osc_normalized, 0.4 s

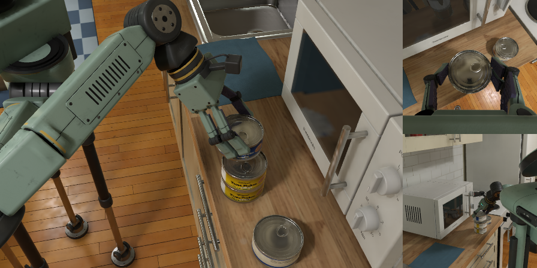R 605 115 134, 58 19 -79, 31 -95 0, 84. Camera 833 -360 664, -38 58 -72, 84 55 0

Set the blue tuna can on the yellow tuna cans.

[0.095, -0.075, -0.123, 0.000, 0.000, 0.000, -0.01]
